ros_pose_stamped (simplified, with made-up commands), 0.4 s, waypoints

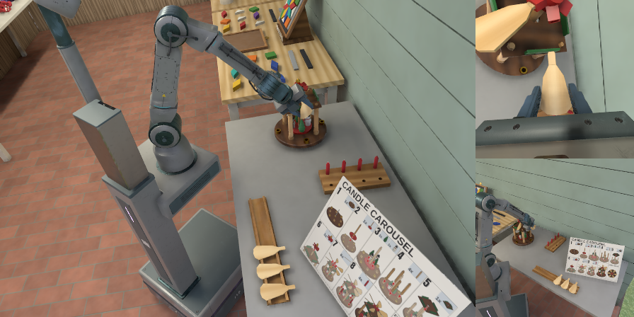R 439 -354 232, 59 -25 -77, 52 -61 60, 46. Base. Camera -507 -927 1027, 51 53 -67, 62 -78 -14
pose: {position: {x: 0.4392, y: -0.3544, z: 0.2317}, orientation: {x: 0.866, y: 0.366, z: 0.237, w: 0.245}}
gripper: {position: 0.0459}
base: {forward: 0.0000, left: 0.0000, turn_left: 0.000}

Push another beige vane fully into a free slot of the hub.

pose: {position: {x: 0.4717, y: -0.3453, z: 0.2429}, orientation: {x: 0.831, y: 0.419, z: 0.267, w: 0.252}}
gripper: {position: 0.0361}
